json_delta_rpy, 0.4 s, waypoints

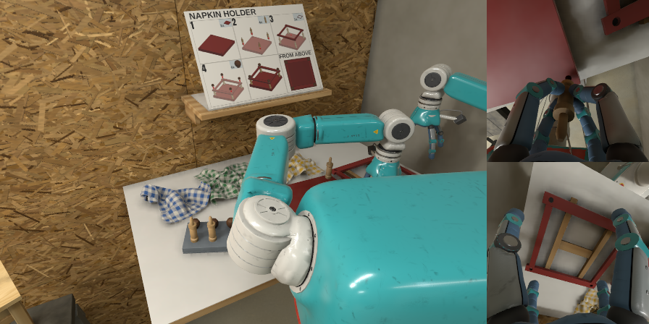R 537 -268 159, 0 1 -100, -1 100 1, 126, tips 0 -73 123, 72 0 123, 0 72 123, -72 0 123. L 356 -68 96, -1 5 -100, 69 -72 -4, 14, tips 0 11 122, 15 0 122, 0 -16 122, -13 0 122. Base. Camera -308 307 603, 87 -2 -49, -4 -100 -4

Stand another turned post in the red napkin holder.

{"right": {"position": {"x": -0.2, "y": 0.0, "z": 0.1}, "thumb": {"thumb_x": 0.0, "thumb_y": 0.1, "thumb_z": 0.0}}, "left": {"position": {"x": -0.1, "y": -0.9, "z": -2.4}, "rotation": {"roll": 0.3, "pitch": 0.0, "yaw": 0.0}, "grip": 0.00, "thumb": {"thumb_x": 0.0, "thumb_y": -33.7, "thumb_z": -31.8}, "index": {"index_x": -43.0, "index_y": -1.0, "index_z": -48.0}, "middle": {"middle_x": 0.0, "middle_y": 43.9, "middle_z": -48.9}, "ring": {"ring_x": 43.0, "ring_y": -1.0, "ring_z": -48.0}}, "base": {"forward": -0.1, "left": 0.0, "turn_left": 0.0}}
